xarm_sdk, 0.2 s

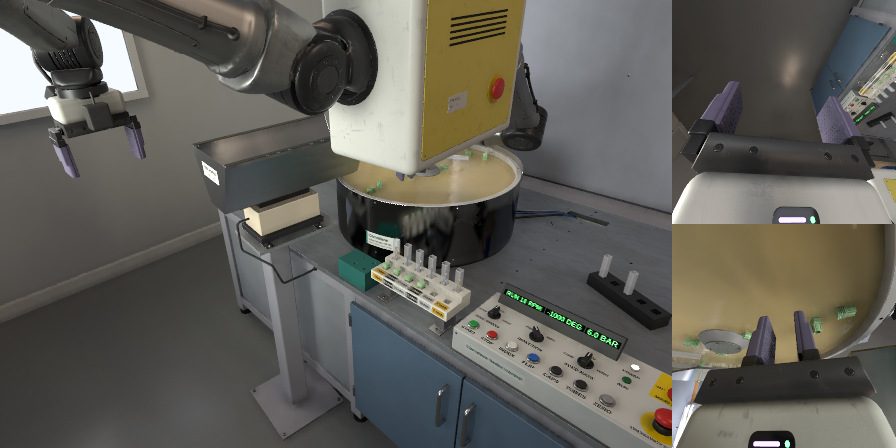R 400 -469 290, 25 -10 -96, 33 94 -1, 26. L 313 437 634, 0 0 -100, 0 -100 0, 94. Base. Camera -438 622 858, 65 -59 -48, -69 -72 -6
right.set_servo_cartesian([399.9, -468.6, 289.6, -179.4, 15.8, 160.8])
right.set_gripper_position(236)
left.set_servo_cartesian([313.2, 437.3, 634.0, 180.0, 0.0, 0.0])
left.set_gripper_position(850)
base.move(0.0, 0.0, 0.0)

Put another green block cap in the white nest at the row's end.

right.set_servo_cartesian([439.8, -519.8, 290.3, -179.9, 5.1, 173.5])
left.set_servo_cartesian([313.1, 437.6, 634.1, 180.0, 0.0, 0.0])
